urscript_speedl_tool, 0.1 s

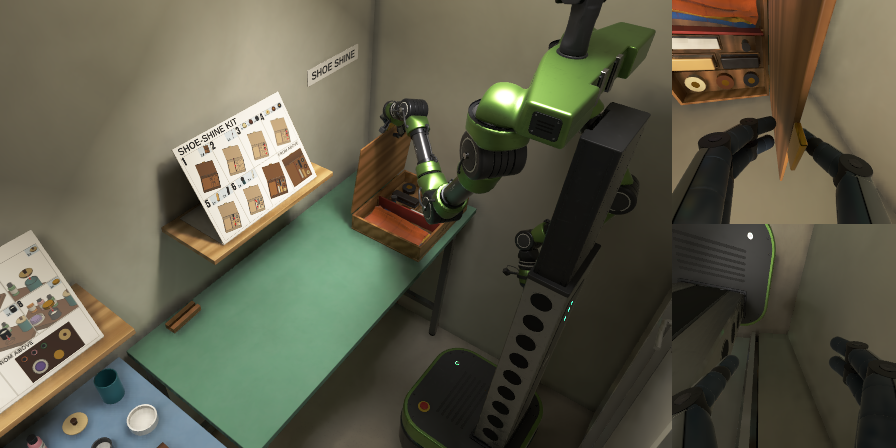R 713 1487 1320, 28 96 6, 35 -16 92, 100, tips 0 -59 146, 12 58 147, -12 58 147. L 213 1024 1707, 6 84 54, -75 -31 58, 19, tips 0 19 146, 12 -17 146, -12 -18 147. Base. Camera 2240, 0 66 75, 100 0 0

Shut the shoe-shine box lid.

speedl(in_tool([0.000, 0.000, 0.000, 0.00, 0.00, 0.00]), a=5) # right
rq_move(53) # right
set_thumb([0.000, 0.000, 0.000]) # right
set_index([0.000, 0.000, 0.000]) # right
set_middle([0.000, 0.000, 0.000]) # right
speedl(in_tool([-0.003, -0.035, 0.003, -0.05, 0.00, 0.02]), a=5) # left
rq_move(221) # left
set_thumb([0.000, 0.000, 0.000]) # left
set_index([0.000, 0.000, 0.000]) # left
set_middle([0.000, 0.000, 0.000]) # left
set_base([0.000, 0.000, 0.00])
